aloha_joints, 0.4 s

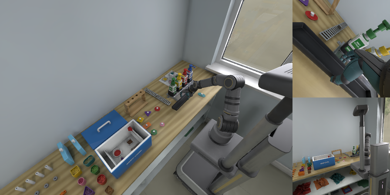R joints 58 28 34 115 3 15 -35, 467 -156 60, -12 0 -99, 99 2 -12, 52, tips 13 8 104, 20 72 105, 6 72 105. Torso joints 582. Base. Camera 31 675 1059, 52 -44 -74, -70 -72 -6
[1.011, 0.482, 0.589, 2.006, 0.059, 0.270, -0.611, 0.64, 0.013, 0.008, 0.104, 0.020, 0.072, 0.105, 0.006, 0.072, 0.105, 0.582, 0.000, 0.000, 0.000]

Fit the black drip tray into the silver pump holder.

[1.302, 0.764, 0.757, 1.739, 0.093, 0.265, -0.922, 0.45, 0.014, 0.019, 0.103, 0.019, 0.065, 0.105, 0.006, 0.066, 0.104, 0.582, 0.000, 0.000, 0.000]
